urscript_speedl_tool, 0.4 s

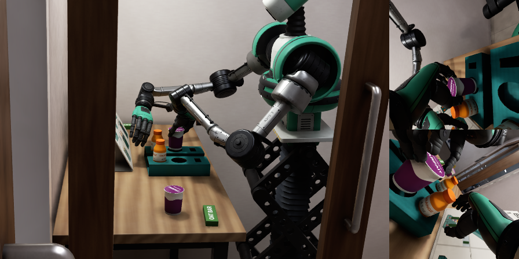R -158 624 1852, -24 89 -40, 28 -33 -90, 58, tips 15 10 124, 21 83 126, 4 83 125, -13 84 122, -27 86 109. L -26 587 1884, -43 84 34, -63 0 -78, 50, tips 15 -14 124, 21 -78 125, 4 -79 125, -13 -74 121, -28 -75 109. Base. Camera 699, 2 29 96, 100 -6 0

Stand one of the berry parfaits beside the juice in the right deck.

speedl(in_tool([0.000, 0.000, 0.000, 0.00, 0.00, 0.00]), a=5) # right
rq_move(99) # right
set_thumb([0.000, 0.000, 0.000]) # right
set_index([0.000, 0.000, 0.000]) # right
set_middle([0.000, 0.000, 0.000]) # right
set_ring([0.000, 0.000, 0.000]) # right
set_little([0.000, 0.000, 0.000]) # right
speedl(in_tool([0.005, -0.001, 0.019, 0.03, 0.01, -0.01]), a=5) # left
rq_move(161) # left
set_thumb([0.000, 0.000, 0.000]) # left
set_index([0.000, 0.000, 0.000]) # left
set_middle([0.000, 0.000, 0.000]) # left
set_ring([0.000, 0.000, 0.000]) # left
set_little([0.000, 0.000, 0.000]) # left
set_base([0.000, 0.000, 0.000])
